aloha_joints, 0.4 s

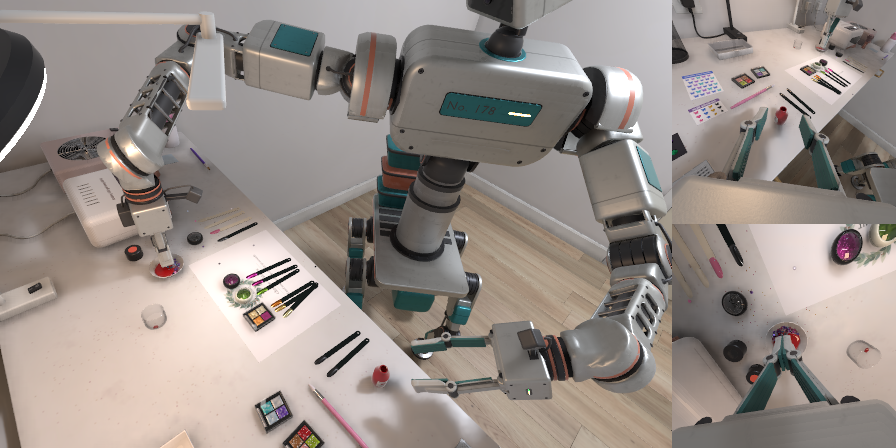R joints 41 96 -44 96 120 -90 84, 432 -670 31, 0 0 -100, 82 58 0, 0. L joints 71 9 -58 69 -101 72 -77, 638 -133 87, -8 -86 -50, -100 9 0, 56. Torso joints 192. Camera 923 -325 633, -75 3 -66, -7 99 11
[1.231, 0.163, -1.011, 1.200, -1.766, 1.253, -1.338, 0.39, 0.714, 1.667, -0.760, 1.678, 2.094, -1.568, 1.462, 0.00, 0.192]

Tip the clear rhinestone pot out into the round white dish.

[1.231, 0.163, -1.011, 1.201, -1.766, 1.253, -1.338, 0.39, 0.717, 1.684, -0.752, 1.708, 2.105, -1.579, 1.486, 0.10, 0.192]
